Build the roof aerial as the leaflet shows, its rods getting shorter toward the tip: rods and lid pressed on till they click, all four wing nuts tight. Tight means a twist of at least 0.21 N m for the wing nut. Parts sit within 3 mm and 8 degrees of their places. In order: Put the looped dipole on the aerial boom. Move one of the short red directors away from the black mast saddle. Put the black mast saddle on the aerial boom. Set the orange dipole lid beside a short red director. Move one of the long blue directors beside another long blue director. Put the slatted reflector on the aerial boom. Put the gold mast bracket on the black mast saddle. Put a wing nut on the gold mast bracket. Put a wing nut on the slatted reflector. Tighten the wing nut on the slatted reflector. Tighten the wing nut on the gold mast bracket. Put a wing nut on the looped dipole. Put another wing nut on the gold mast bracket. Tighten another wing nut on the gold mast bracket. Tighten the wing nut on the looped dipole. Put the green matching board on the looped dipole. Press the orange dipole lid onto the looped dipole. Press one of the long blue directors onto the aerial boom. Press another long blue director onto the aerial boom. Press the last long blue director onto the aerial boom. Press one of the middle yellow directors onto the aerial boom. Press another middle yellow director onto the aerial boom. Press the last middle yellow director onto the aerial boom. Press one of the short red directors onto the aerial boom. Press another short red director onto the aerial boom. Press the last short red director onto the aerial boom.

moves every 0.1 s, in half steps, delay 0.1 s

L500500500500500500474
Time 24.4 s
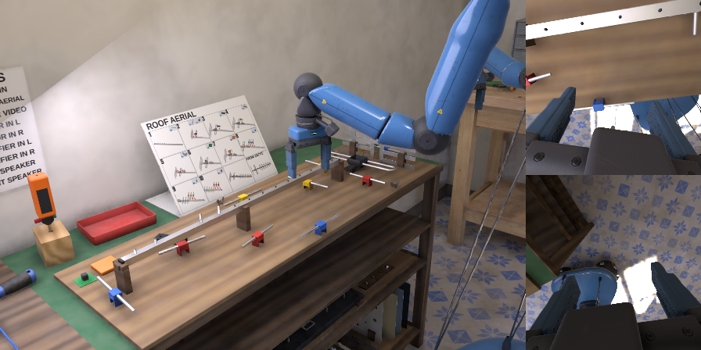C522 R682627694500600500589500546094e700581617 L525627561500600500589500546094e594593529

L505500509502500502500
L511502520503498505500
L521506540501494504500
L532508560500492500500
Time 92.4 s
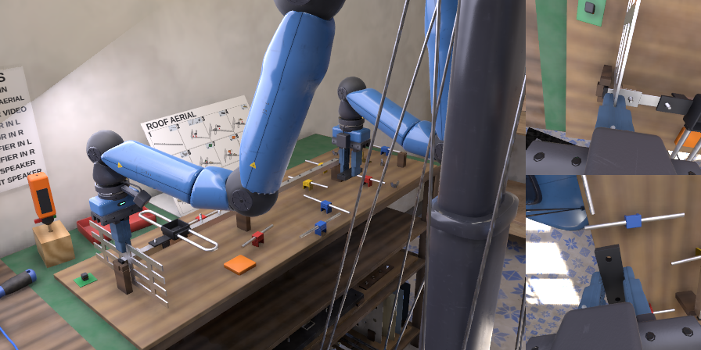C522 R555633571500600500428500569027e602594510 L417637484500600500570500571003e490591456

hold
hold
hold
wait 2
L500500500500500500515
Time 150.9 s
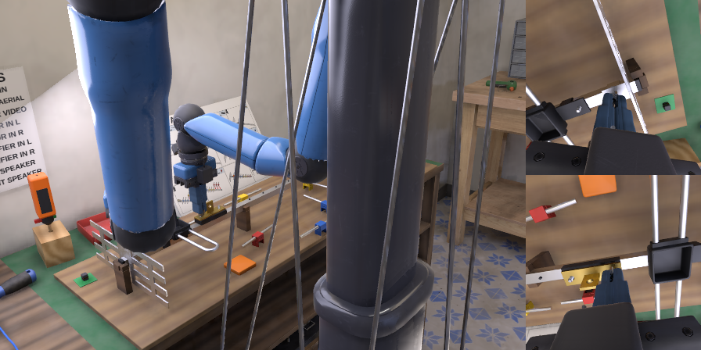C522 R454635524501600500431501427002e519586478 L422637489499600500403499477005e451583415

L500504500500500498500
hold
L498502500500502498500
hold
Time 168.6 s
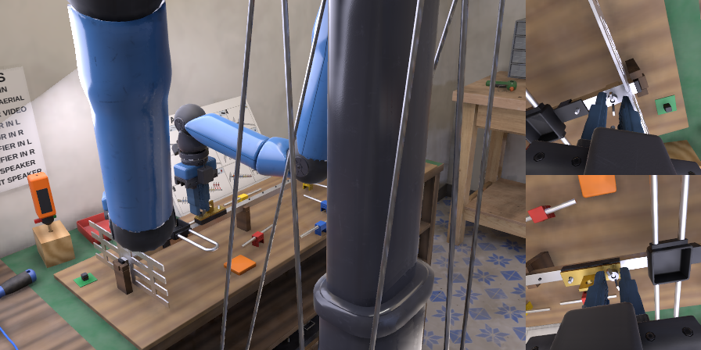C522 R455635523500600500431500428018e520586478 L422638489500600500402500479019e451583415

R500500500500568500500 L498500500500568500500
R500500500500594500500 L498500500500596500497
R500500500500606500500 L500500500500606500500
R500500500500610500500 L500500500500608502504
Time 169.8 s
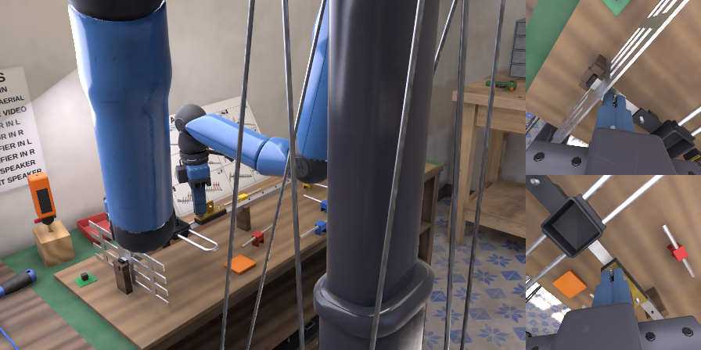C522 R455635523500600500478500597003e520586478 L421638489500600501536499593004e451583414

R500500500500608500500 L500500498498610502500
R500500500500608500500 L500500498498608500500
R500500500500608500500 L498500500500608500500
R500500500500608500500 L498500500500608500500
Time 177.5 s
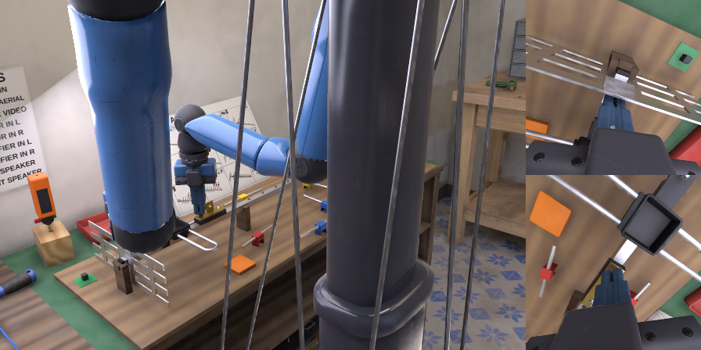C522 R454635523500600500401500510003e520586478 L421638489500600501423500564002e451583414

R500500500500608500500 L500500500500608502500
R500500500500610500500 L500500500500610502500
R500500500500608500500 L500500500500608500500
R500500500500608500500 L500500500500608500500
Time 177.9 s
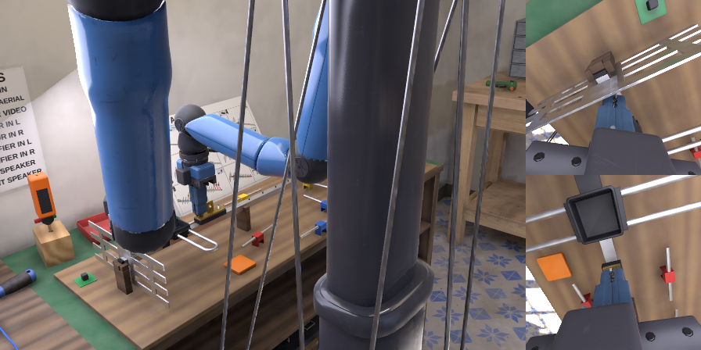C522 R454635523500600500441500581004e520586478 L421638489500600501495499600004e451583414

R500500500500610500500 L500500500500610500500
R500500500500610500500 L500500498500608502500
R500500500500608500500 L500500498500608502500
R500500500500608500500 L500500498498608500500
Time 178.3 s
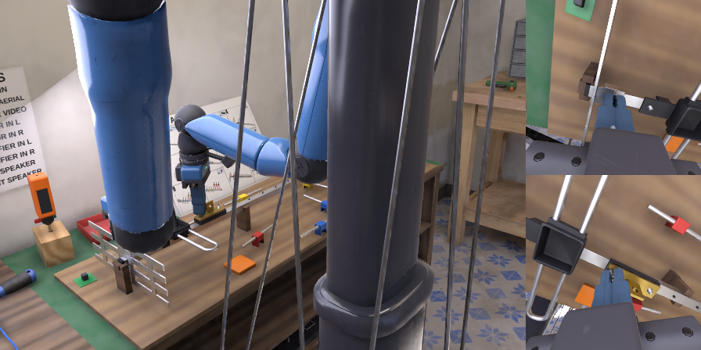C522 R454635523500600500520500598004e520586478 L421638489500600501570499571004e451583414

R500500500500608500500 L500500500498608500500
R500500500500608500500 L500500500500610500500
R500500500500608500500 L500500500500610500500
R500500500500608500500 L500500500500608502500
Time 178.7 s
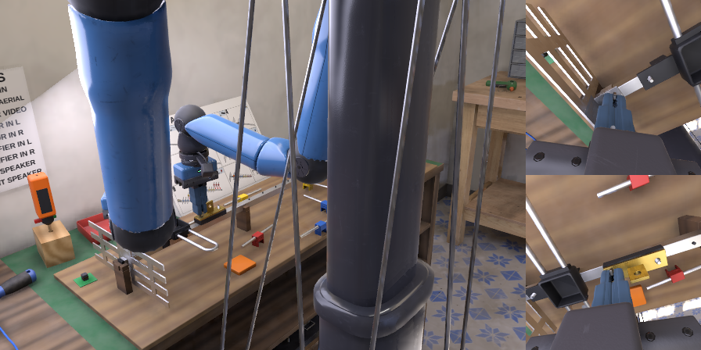C522 R454635523500600500586500552004e520586478 L422638489500600500600500495004e451583415

R500500500500610500500 L500500500500608502500
R500500500500610500500 L500500500500608500500
R500500500500608502500 L500500500500608500500
R500500500500608502500 L500500500500608500500
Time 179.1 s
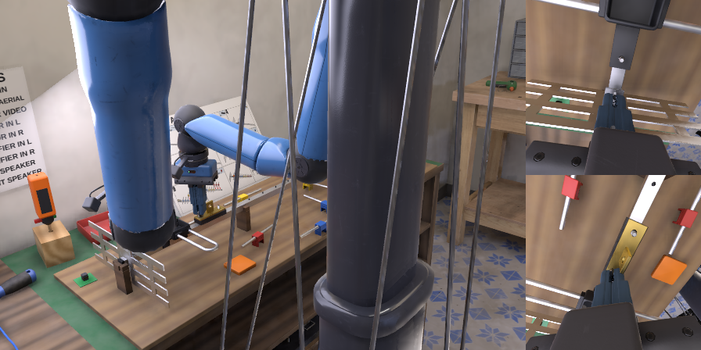C522 R454635523500600500596500471004e519586478 L421638489500600500564500423004e451583415

R498500500500608500500 L500500500500608500500
R496500499500608500500 L500500500500610500500
R494500499500608500500 L500500500500608500500
R491500503500610500500 L500500500500608500500
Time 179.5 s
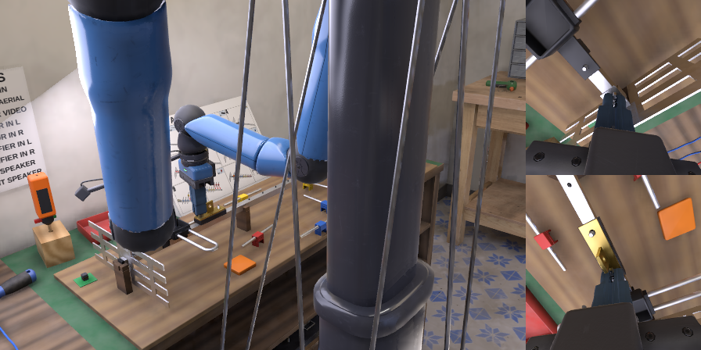C522 R454635523500600500544500410004e519586478 L421638489500600500486500401004e451583415

R491500505500610500500 L500500500502608500500
R495500505500600500500 L500500500502602500500
R497500504500562500500 L500500498500562500500
R500498502 L500500498500520500500
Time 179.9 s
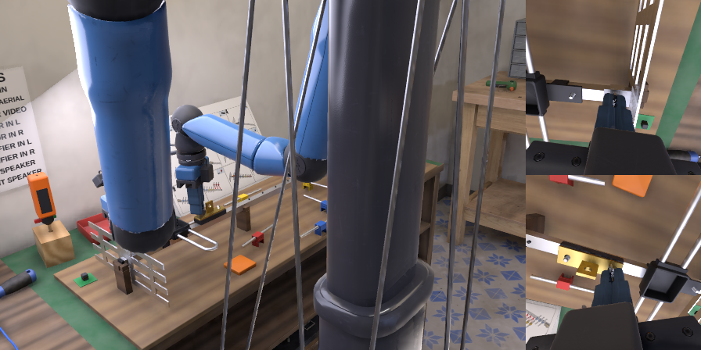C522 R453636524500600500465500406004e518585479 L421638489500600501419500442004e451583414

L500500500500504500500
R500500500502500500500
R500500500
hold
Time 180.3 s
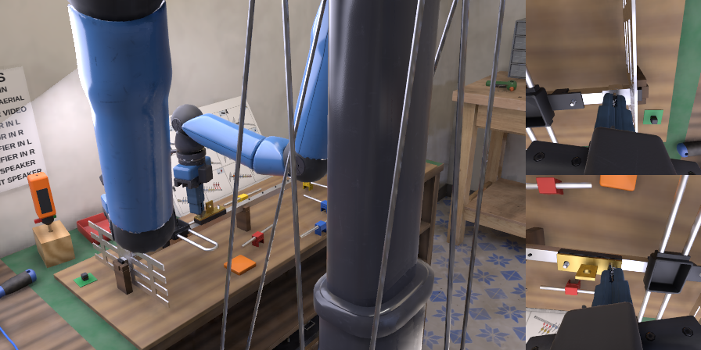C522 R453635524500600500456500410003e518585479 L422638489500600500414500450004e451583414

R500500500500500500506 L500500500500500500506
hold
hold
hold
R500496500 L500494500
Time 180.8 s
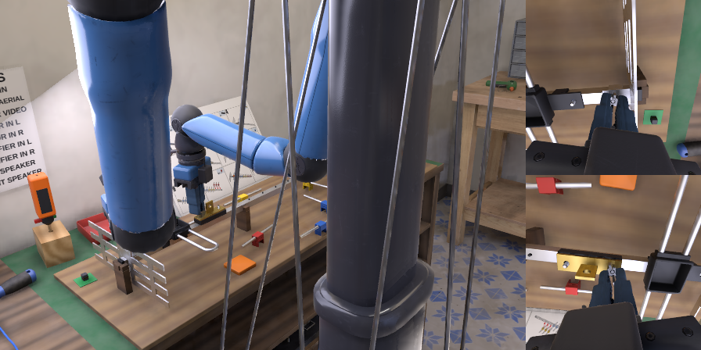C522 R453636524500600500456500410009e518585479 L422638489500600500414500450009e451583414

R502476500 L500464500
R502456500500492500500 L500440500500492500500
R502468498500452500500 L500456500500452500500
R500490498500410500500 L500484498500410500500
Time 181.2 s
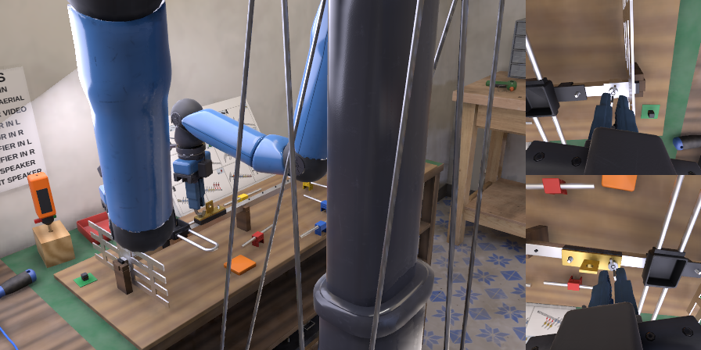C522 R453631524500600500458500409009e518585479 L421631489500600501415500447009e451583415

R500498498500392500500 L500498498498392500500
R502500500500390500500 L500502500498390500500
R502500498500390500500 L500500502500388500500
R502500498500388498500 L500500500500388500500
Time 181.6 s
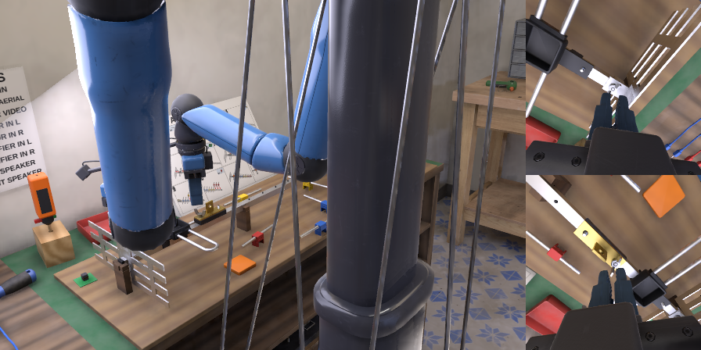C522 R453629524499600500532500405009e518585479 L421630489500600500474500403009e450583415

R502500498500388498500 L502500498500388500500
R502500498500388500500 L500500498500390500500
R504500499500388500500 L500500500500390498500
R504500499500390500500 L500500500500388498500
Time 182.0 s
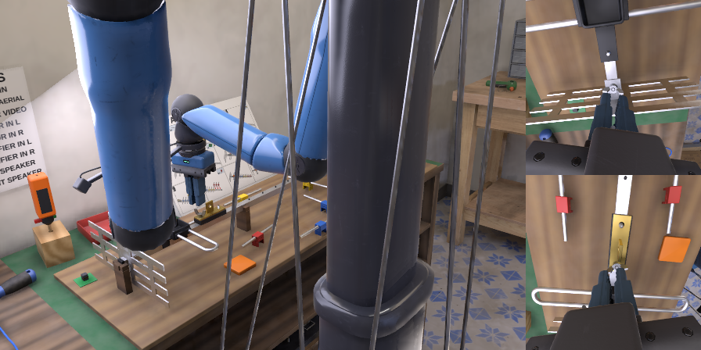C522 R453629524500600500593500463009e518585479 L421630489500600500556500417009e451583415

R502500498500390500500 L500498500500388500500
R502498498500388500500 L500498500500388500500
R502498498500388500500 L500500500500388500500
R502500498500394498500 L500500500500394500500
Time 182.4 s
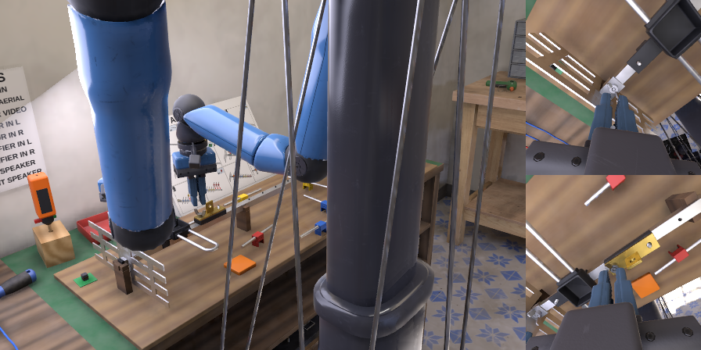C522 R454629523499600500589500545009e519585478 L421629489500600500599500489009e450583415

R502500500500414498500 L502500500500416500500
R500500500500442500500 L500502500500442500500
R500500498500470500500 L500510498500470500500
L500520498500490500500
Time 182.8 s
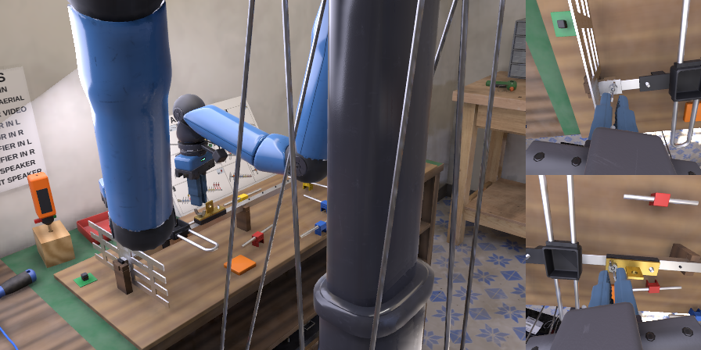C522 R454629523500600500544500590009e519585478 L421630489500600500586500551009e451583415

R500512500 L500526500
R500526500 L500526500
R502528500 L500526500
R500522500 L500522500
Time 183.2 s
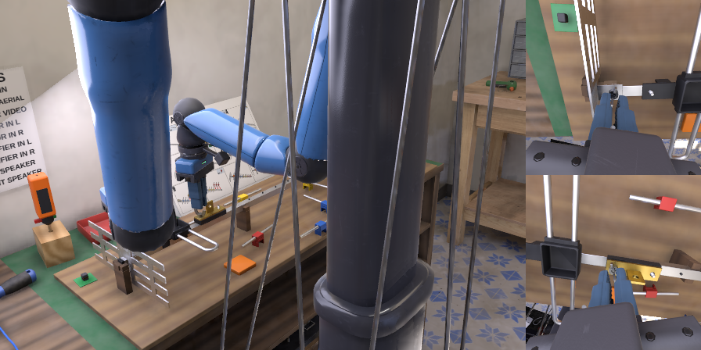C522 R454632523500600500540500592009e519586478 L421635489500600500584500555009e451583415

R500514500 L500512500
L500504500
hold
hold
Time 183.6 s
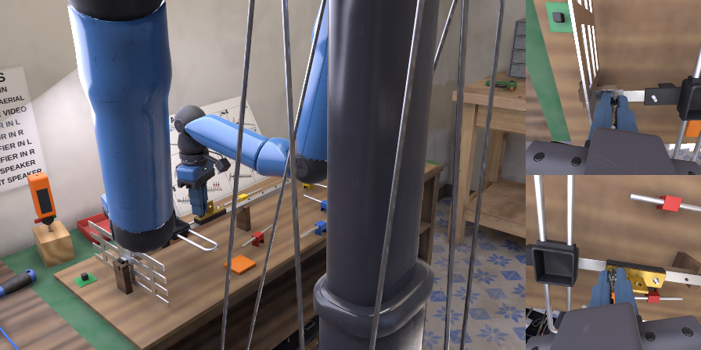C522 R455636523500600500540500592009e520586478 L421638489500600500584500554009e451583415

R500498500500500500491 L502498500500500498491
R500498500500502500500 L502498500500502498500
R498498500500516500500 L500498500500518500500
R500500500500534500500 L500498500500534500500
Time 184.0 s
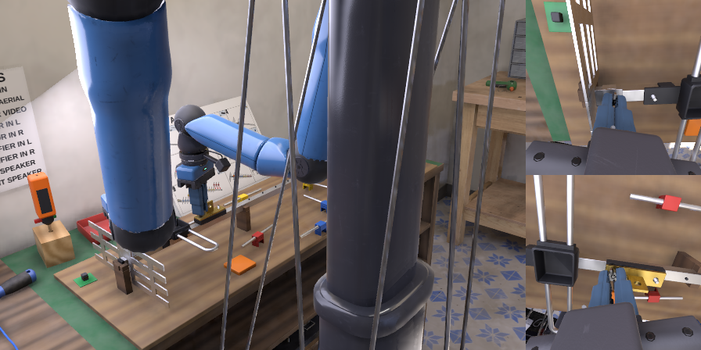C522 R455635523500600500542500591009e520586478 L422638489500600500585500552003e451583415

R500500500500548500500 L500498500500548500500
R500500500500556500500 L500498500502556500500
R500500500500558500500 L500498500502560500500
R500500500500560500500 L500498500500560500500
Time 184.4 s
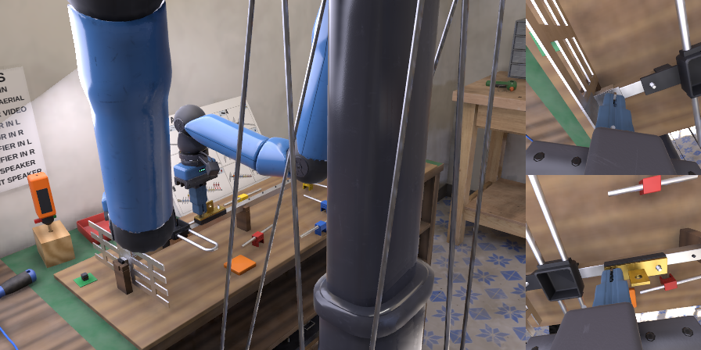C522 R454635523500600500573500569002e519586478 L422638489501600500599499517002e451583415

R500500500500560500500 L500498500500560502500
R500500498500560500500 L500498500502560502500
R500500498500560500500 L500498500500560500500
R500500500500556500500 L500498500500556500500
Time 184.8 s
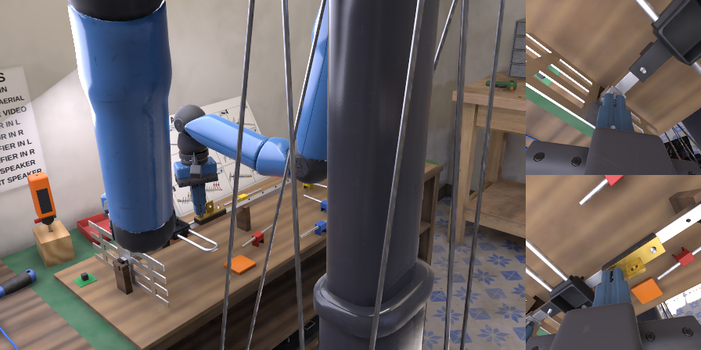C522 R454635523500600500596500529002e520586478 L421638489500600500596500472002e451583414

R500500500500534500500 L500498500500536500500
R500500500500512500500
L500498500500506500500
hold
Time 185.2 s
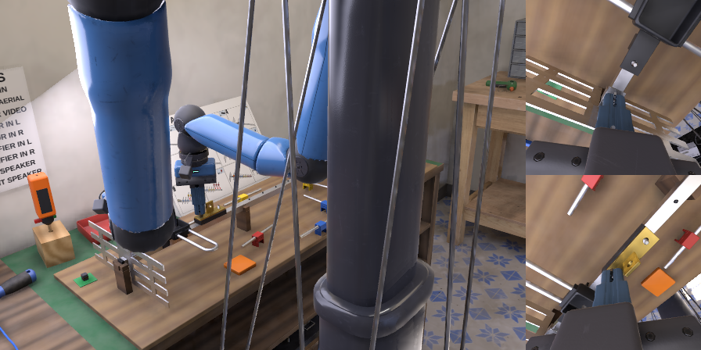C522 R454635523500600500600500510002e519586478 L421638489500600500589500454002e451583415

hold
R500500500500532500500
R500500500500560500500
R500500500500548500500
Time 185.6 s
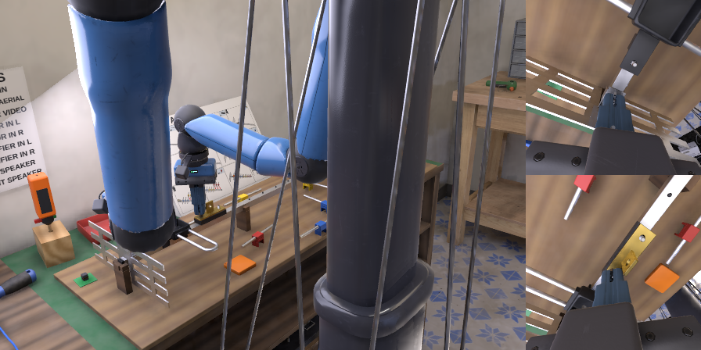C522 R455635523500600500600500494002e519586478 L421638489500600500588500453002e451583415

R500500500500524500500
hold
hold
R500500500500504502515 L500498500500502500515
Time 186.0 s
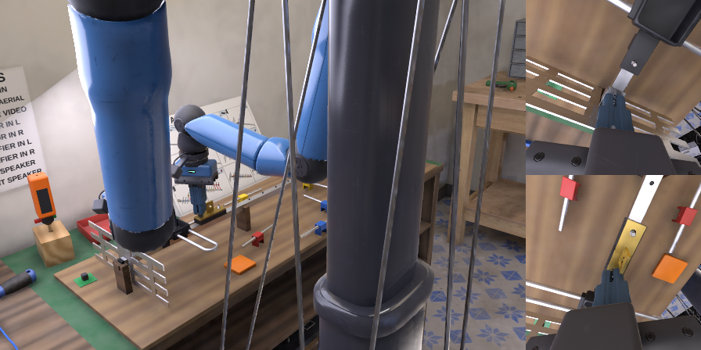C522 R455635523500600500598500479002e519586478 L421638489500600500588500453002e451583415

R500500500500504502511 L500498500500502500510
R500500500500504500500
hold
hold
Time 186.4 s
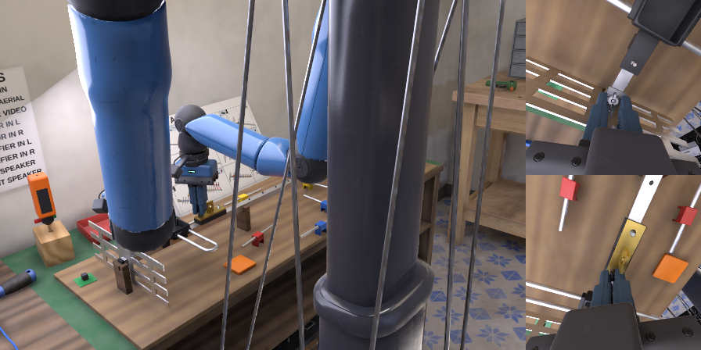C522 R455635523500600500598500478012e520586478 L421638489500600500588500453017e451583415

hold
R500498498
R500490498 L502490500
R498476498502500500500 L502476500
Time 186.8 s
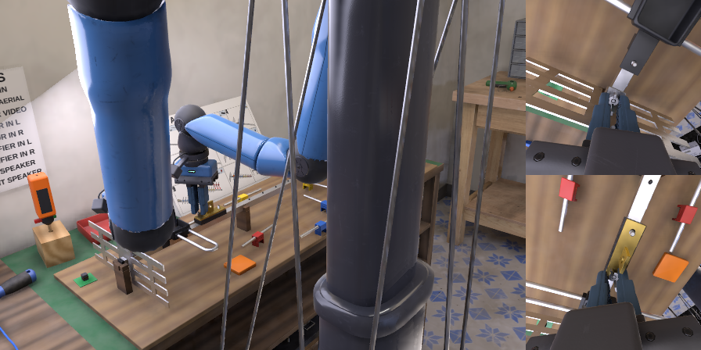C522 R455635523500600500597500477013e520586478 L421638489500600500588500452012e451583415

R498448500503500505500 L504452499500496500500
R502424502507498509500 L507434495502488500500
R519424507508494510500 L519436483502468498500
R542438515508490510500 L532450469502444498500
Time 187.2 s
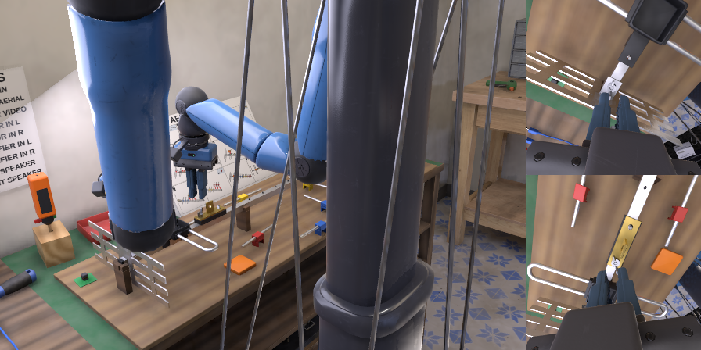C522 R455622524495600504597506478013e520586478 L423627488500600501591500459012e451583415

R577468525508484503500 L543464461507424497500
R606496532505478497500 L548472458513412496500
R618512536503474494500 L550476456513406496500
R619516537501472492500 L551478454512406492500
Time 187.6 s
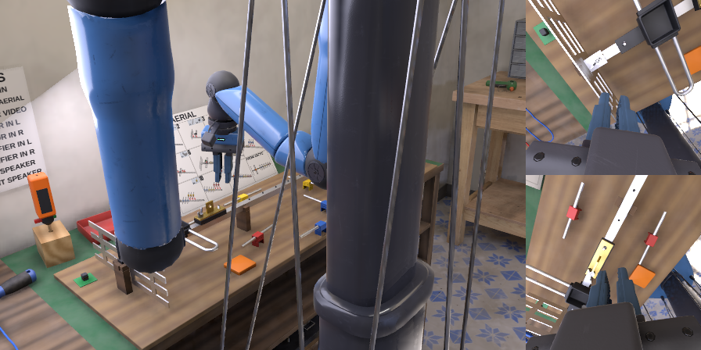C522 R473617530492599507599508492013e529587473 L432619480500600508598499517012e455586405

R621518537500472490500 L551478454510408488500
R621520537498472489500 L548478456508408487500
R621518537495472491500 L548478456509406485500
R622518535497474493500 L548480456509408485500
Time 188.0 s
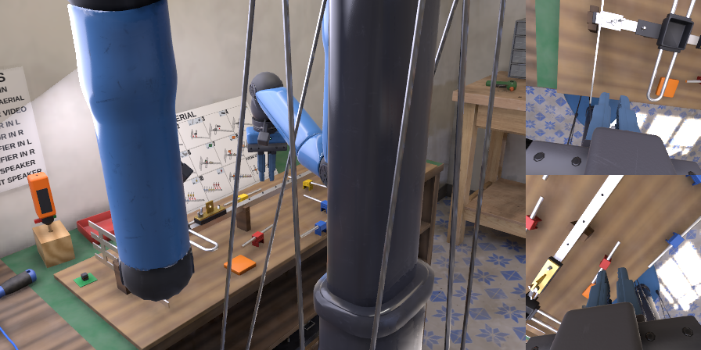C522 R499621538497600504599503514013e535588468 L443613470499599516563489577012e460588391

R620518535497474493500 L546488459504418487500
R614516534497474493500 L539502464498430487500
R589512527497480495500 L524528476493454491500
R558510518496488497500 L510548488489478494500
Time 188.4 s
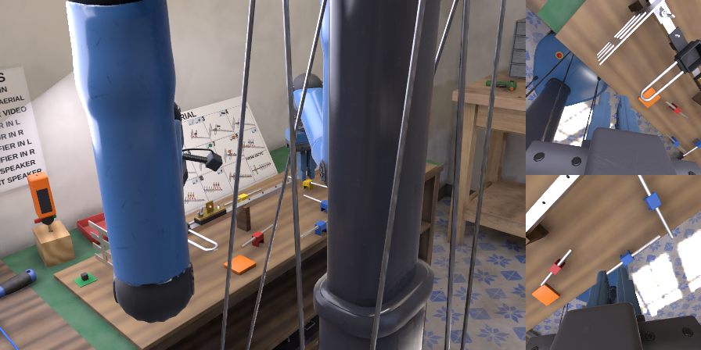C522 R524624545499600501595501532013e535588468 L452612461498599517509483598012e462587380

R529506509498494498500 L501546492485492495500
L499534496484500497500
L500518498490500498500
R500500500
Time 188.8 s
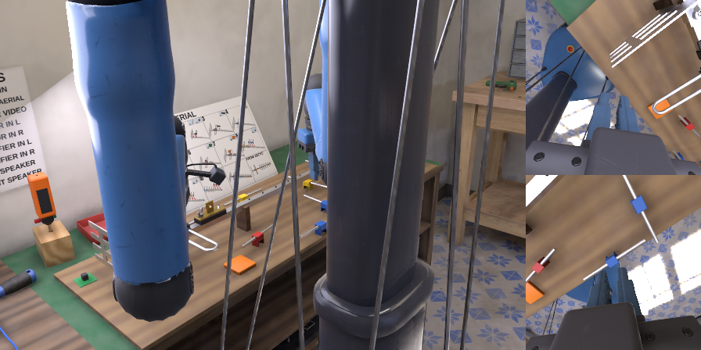C522 R530625547499600500593501536013e535588470 L453622460500600506503494600012e462587380

hold
hold
hold
B500498500
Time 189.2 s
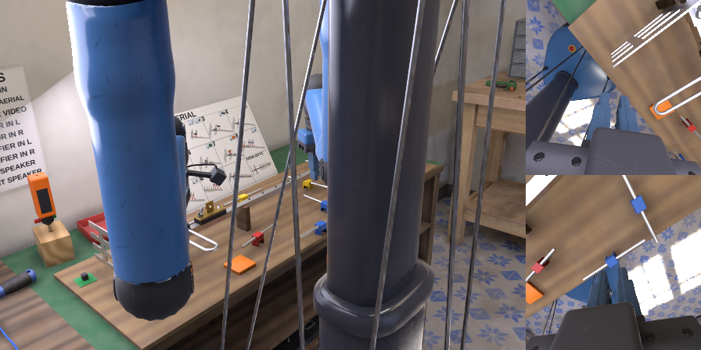C522 R530625547500600500593500536013e535588470 L453622460500600506502494600012e462587381

B500495500
B500491500
B500488500
B500484500
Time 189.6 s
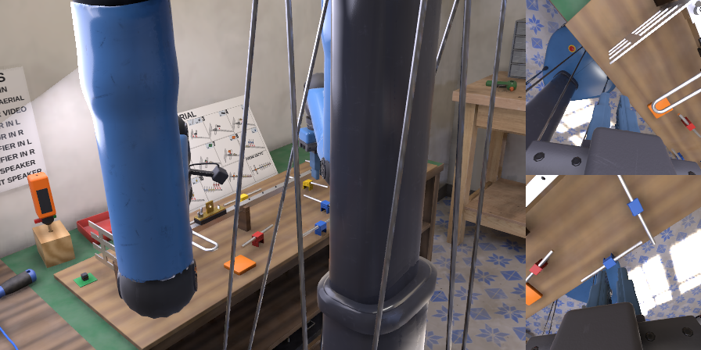C522 R531625548500600500593500536013e536588471 L455622461500600506502494600012e463587382

B500480500
B500477500
B500474500
B500471500
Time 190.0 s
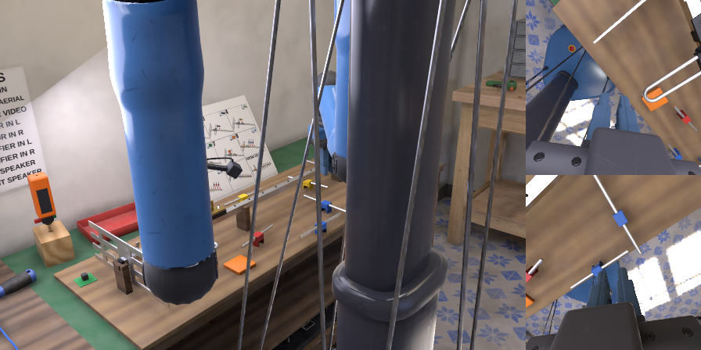C522 R538625555500600500593500536013e542588477 L461622468500600506502494600012e469587388

B499468500
B499465500
B500462500
B500460500
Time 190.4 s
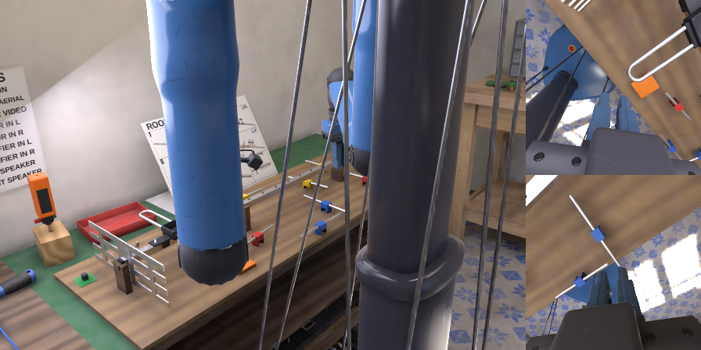C522 R548625566500600500593500536013e552588487 L472622479500600506502494600012e479587398

B500457499
B500455499
B500452500
B499451500
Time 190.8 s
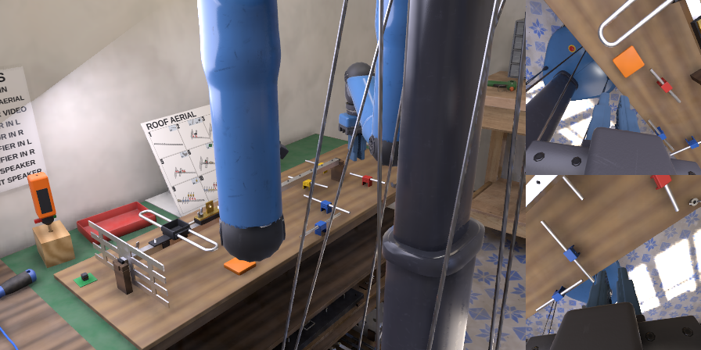C522 R562625580500600500593500536013e565588501 L485622493500600506503494600012e492587412

B499449500
B500447500
B500446500
B500445500
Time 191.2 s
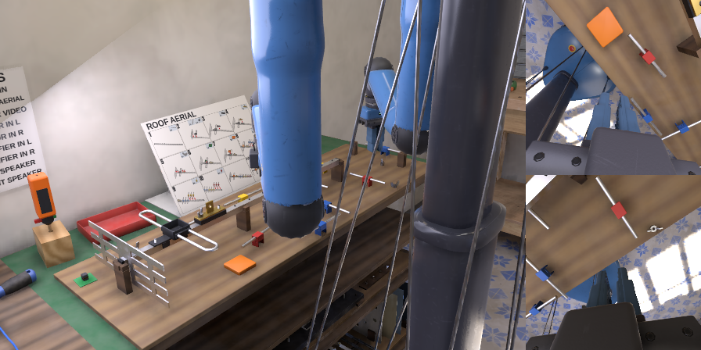C522 R578625596500600500593500536013e581588517 L502621509500600506503494600012e508587428

B500444500
B500442500
B499442500
B499443499
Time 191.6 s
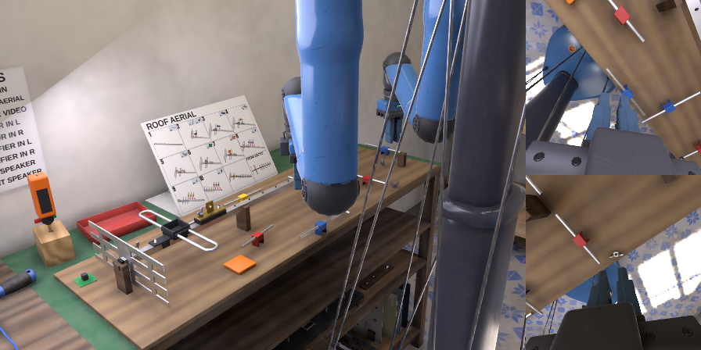C522 R596625615500600500593500536013e599588535 L519622528500600506503494600012e525587446

B499443499
B500442500
B500443500
B500443500
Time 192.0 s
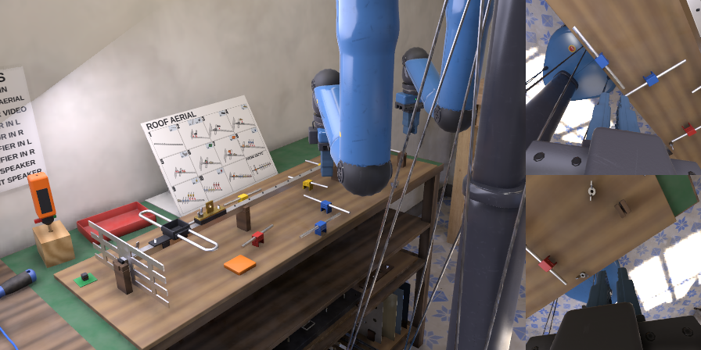C522 R614625633500600500593500536013e617588554 L537622546500600506503494600012e543587465

B499444500
B499445500
B500447500
B500448500
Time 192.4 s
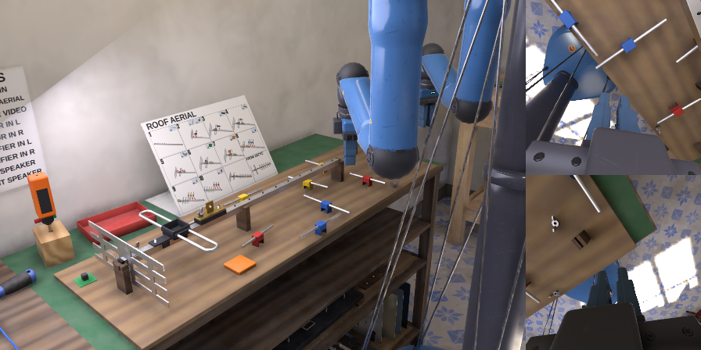C522 R631625651500600500593500536013e634588572 L554622564500600506503494600012e561587483

B500450500
B500452500
B500454499
B499456499
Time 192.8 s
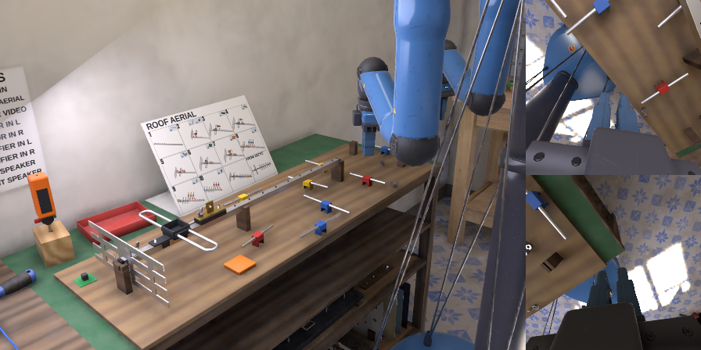C522 R646625667500600500593500536013e650588588 L570622580500600506503494600012e576587499

B499459500
B500461500
B500464500
B500467500
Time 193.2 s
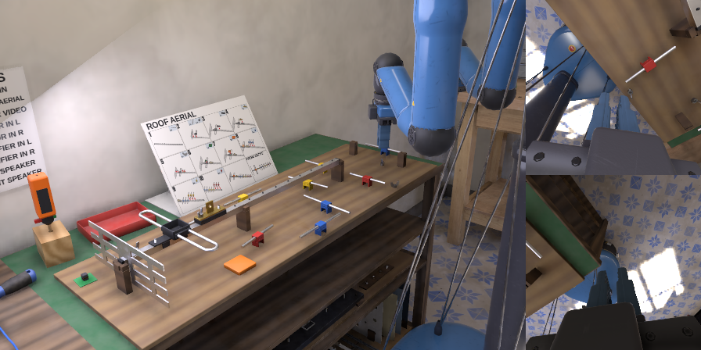C522 R660625680500600500593500536013e663588601 L583621593500600506503494600012e589587512

B500470500
L498500498 B500473500
B500476500
B500479500
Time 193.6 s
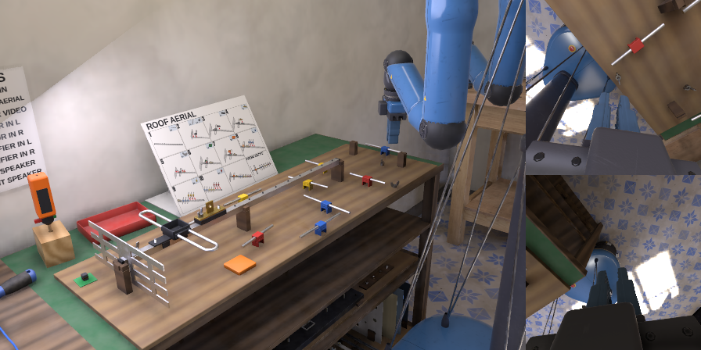C522 R668625689500600500593500536013e672588611 L591622602500600506503494600012e599587522

B499483500
B499487500
B500490500
B501493500
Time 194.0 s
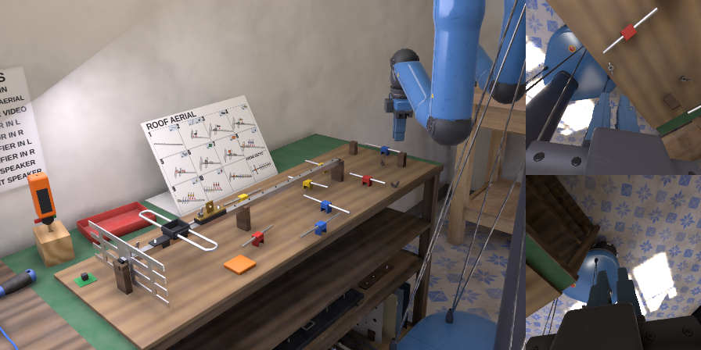C522 R674625694500600500593500536013e678588616 L597622607500600506503494600012e604587527

hold
hold
hold
hold
